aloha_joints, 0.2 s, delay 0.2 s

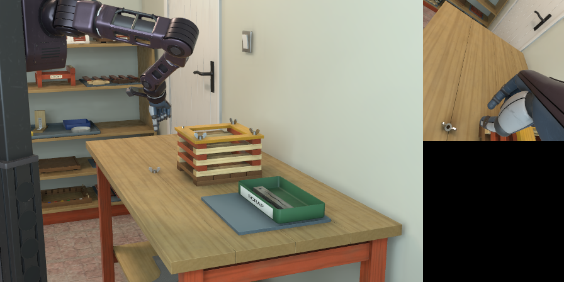R joints 71 68 -113 126 21 -38 62, 386 -183 159, 0 0 -100, 87 49 0, 5, tips 12 26 105, 13 52 105, 5 37 62, -8 34 56, -18 33 50. Torso joints 795. Base. Camera -1029 -1426 544, 79 57 -23, 58 -81 -1
[1.244, 1.188, -1.980, 2.198, 0.360, -0.667, 1.089, 0.07, 0.012, 0.026, 0.105, 0.013, 0.052, 0.105, 0.005, 0.037, 0.062, -0.008, 0.034, 0.056, -0.018, 0.033, 0.050, 0.795, 0.000, 0.000, 0.000]

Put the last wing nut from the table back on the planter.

[1.032, 1.074, -1.947, 1.987, 0.109, -0.569, 1.262, 0.07, 0.012, 0.026, 0.104, 0.013, 0.052, 0.105, 0.005, 0.036, 0.063, -0.009, 0.034, 0.056, -0.018, 0.033, 0.051, 0.795, 0.000, 0.000, 0.000]
